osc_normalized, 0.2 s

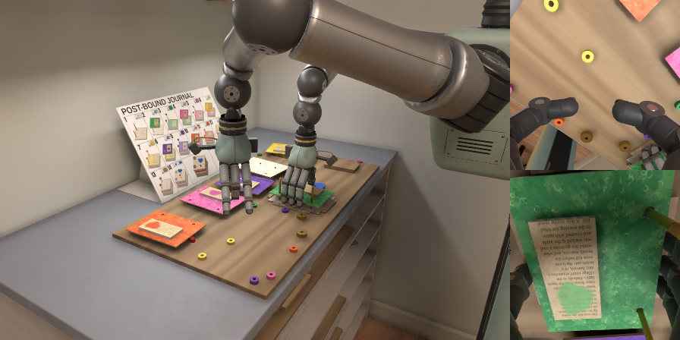R 451 -5 899, 1 0 -100, 1 100 0, 111, tips 0 -66 145, 23 64 147, 0 63 147, -23 62 147. L 499 279 993, 0 1 -100, 63 -77 -1, 28, tips 0 24 129, 23 -102 129, 0 -22 131, -23 -103 129. Base. Camera 49 948 1373, 47 -80 -37, -86 -51 1

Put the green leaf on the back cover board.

[-0.002, -0.005, -0.013, 0.000, 0.000, 0.000, -0.54, 0.000, 0.000, 0.000, 0.000, 0.000, 0.000, 0.000, 0.000, 0.000, 0.000, 0.000, 0.000, 0.000, 0.000, 0.000, 0.000, 0.000, 0.000, 0.56, 0.000, 0.000, 0.000, 0.000, 0.000, 0.000, 0.000, 0.000, 0.000, 0.000, 0.000, 0.000, 0.000, 0.000, 0.000]
